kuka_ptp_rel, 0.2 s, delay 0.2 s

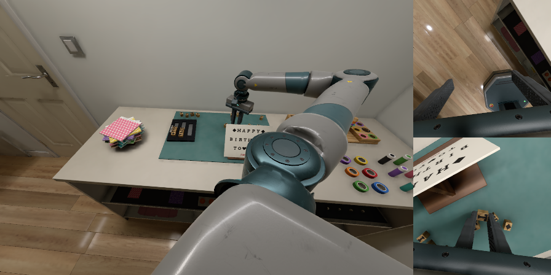R joints 84 108 -93 116 -92 81 102, 305 -646 77, 0 0 -100, 100 -7 0, 23. L joints 106 42 -91 104 -76 96 -117, 579 218 263, 0 0 -100, 0 -100 0, 128. Torso joints 666. Base. Head -55 46. Camera 100 -68 593, 40 -57 -72, -82 -57 0

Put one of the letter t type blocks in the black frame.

R: PTP_REL {A1 -0.74, A2 -7.13, A3 1.54, A4 -2.84, A5 -0.02, A6 1.07, A7 -2.17}
R: GRIP(17.3)
